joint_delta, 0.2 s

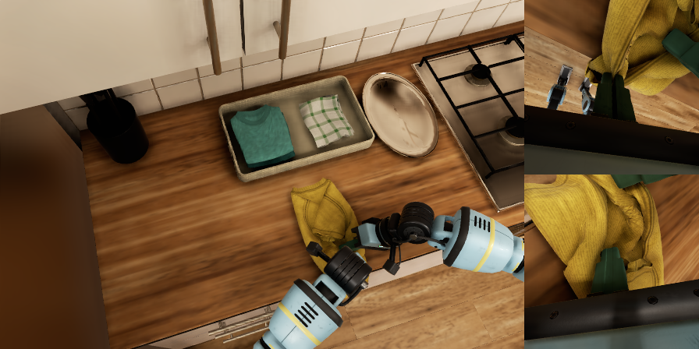R joints 125 14 -101 65 -58 52 51, 640 37 927, 11 60 -79, 14 78 61, 0. L joints 118 24 -80 86 -90 92 -101, 566 82 943, 4 -13 -99, 30 -94 14, 2. Torso joints 370. Base. Camera 448 320 1944, 40 -13 -91, -29 -96 1

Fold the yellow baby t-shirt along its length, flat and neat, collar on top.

R499499500499500500500500 L500500500500500500503498 B500500500
